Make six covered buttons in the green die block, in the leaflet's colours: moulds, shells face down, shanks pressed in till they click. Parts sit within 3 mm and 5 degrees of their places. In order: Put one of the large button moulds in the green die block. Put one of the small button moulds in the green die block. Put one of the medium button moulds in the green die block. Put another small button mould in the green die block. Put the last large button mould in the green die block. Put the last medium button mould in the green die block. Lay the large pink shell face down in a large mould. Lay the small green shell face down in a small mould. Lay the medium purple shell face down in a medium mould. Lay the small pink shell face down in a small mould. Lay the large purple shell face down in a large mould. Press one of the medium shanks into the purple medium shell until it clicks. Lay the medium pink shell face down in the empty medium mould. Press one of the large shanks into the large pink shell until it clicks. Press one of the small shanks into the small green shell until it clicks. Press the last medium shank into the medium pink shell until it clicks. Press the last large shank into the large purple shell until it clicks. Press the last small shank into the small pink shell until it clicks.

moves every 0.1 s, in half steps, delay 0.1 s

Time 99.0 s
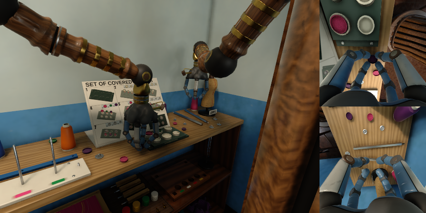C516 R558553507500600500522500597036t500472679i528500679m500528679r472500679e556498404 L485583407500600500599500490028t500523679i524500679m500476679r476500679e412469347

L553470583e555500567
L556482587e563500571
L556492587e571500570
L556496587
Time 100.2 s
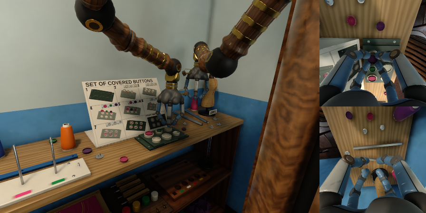C516 R558554508500600500522500597036t500472679i528500679m500528679r472500679e556498404 L516579456500600499599500490028t500523679i524500679m500476679r476500679e454467383

L498504498
hold
hold
hold
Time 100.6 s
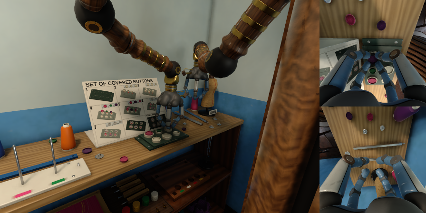C516 R558553508500600500522500597036t500472679i528500679m500528679r472500679e556498404 L515581456500600500599500490028t500523679i524500679m500476679r476500679e454467383

L497500496
L497502496
L497504496
L499504496
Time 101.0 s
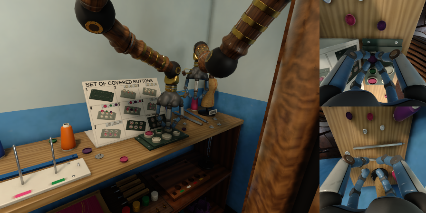C516 R558553508500600500522500597036t500472679i528500679m500528679r472500679e556498404 L515581456500600500599500490028t500523679i524500679m500476679r476500679e454468383

L500504498
L500504498
L499504496
L499502496
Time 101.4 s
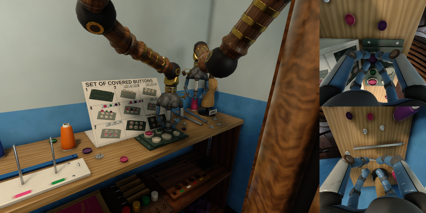C516 R558553508500600500522500597036t500472679i528500679m500528679r472500679e556498404 L515583456500600500599500490028t500523679i524500679m500476679r476500679e455468383

hold
hold
Lt500499499i498500499m500502499r501500499
L499498496t500501500i499500500m500501500r500500501
L499496496i501500500m500499500r499500500
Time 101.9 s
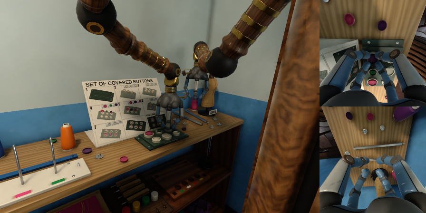C516 R558553508500600500522500597036t500472679i528500679m500528679r472500679e556498404 L515583456500600500599500490028t500523679i524500679m500476679r476500679e455468383

L500494498t500502500i502500500m500498500r498500500
L500484498t500502500i503500500m500497500r498500499
L495472493500502500500t500503500i503500500m500497500r497500500
L468464474500512500500t500508500i508500500m500492500r492500500e453492485
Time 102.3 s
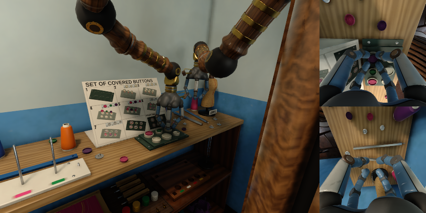C516 R558553508500600500522500597036t500472679i528500679m500528679r472500679e556498404 L515581456500600500599500490032t500526679i526500679m500474679r474500679e454468383

R495500493 L441464454500522500500t500508500i508500500r492500500
R468516474500506500500 L425472443500526500500m500494500
R443534456500512500500 L420480437498528500500i503500500
R432542450502514500500 L419484435498528498500
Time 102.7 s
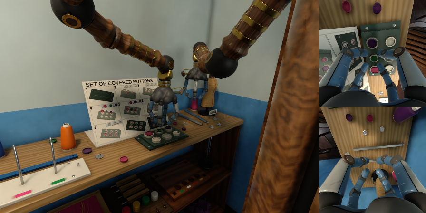C516 R555555506499600500524501597036t500472679i528500679m500528679r472500679e555499402 L505574448500600501597501476047t500534679i533500679m500467679r467500679e438465376

R431544448502514500500 L421488435498528498500e426488449
R429542448500514500500 L422490437498526500500
R431542448500514500500 L422492437498526500500
R436542449500512502500 L422494437498526500500
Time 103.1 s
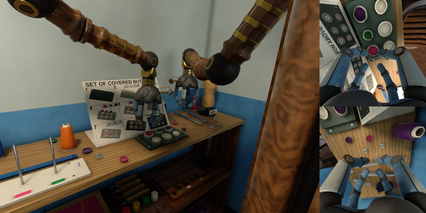C516 R539565495500600500535500594036t500472679i528500679m500528679r472500679e553504391 L487571434500600501590500456049t500534679i534500679m500466679r466500679e420461364

R443538456500510502500 L422492437496526501500
R466520473500506502500 L421492435496526501500e443472446
L424492437498524500500e446474439
L424494437498524500500e449468441
